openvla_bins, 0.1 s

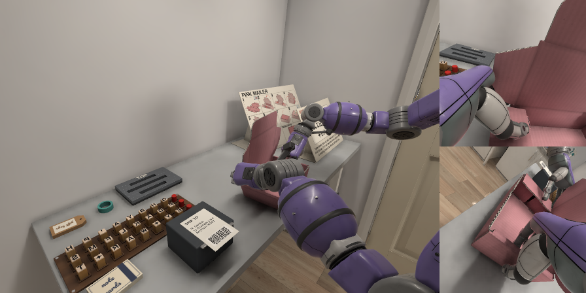R 260 87 866, -12 84 53, -63 35 -70, 9, tips 16 27 123, 17 59 123, 6 44 57, -10 43 57. L 102 98 723, 28 35 90, 92 18 -35, 44, tips 20 -16 125, 21 -75 125, 4 -77 125, -12 -71 122. Base. Camera 449, 1 -92 -39

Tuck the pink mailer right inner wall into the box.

128 125 127 128 128 128 26 128 128 128 128 128 128 128 128 129 128 128 128 128 128 128 128 128 128 120 128 128 128 128 128 128 128 128 128 128 128 128 128 128 128
